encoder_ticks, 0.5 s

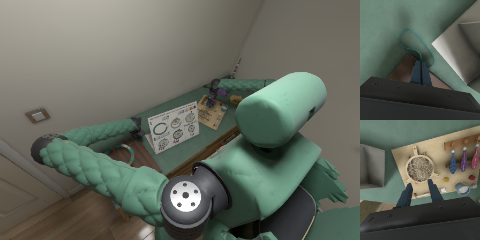R joints 60 79 -86 105 77 -67 5, 621 -585 171, 0 0 -100, 40 -92 0, 40. L joints 76 31 -116 98 67 -50 16, 699 60 44, 8 -15 -98, -88 -48 0, 2. Torso joints 921. Base. Camera 62 371 1130, 42 -49 -76, -61 -78 16
2733,2949,1073,3246,2926,1282,2102,40,2911,2406,726,3167,2815,1484,2227,2,921,0,0,2048

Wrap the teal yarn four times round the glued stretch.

2733,2950,1073,3246,2926,1282,2102,40,2909,2404,730,3155,2823,1509,2173,3,921,0,0,2048
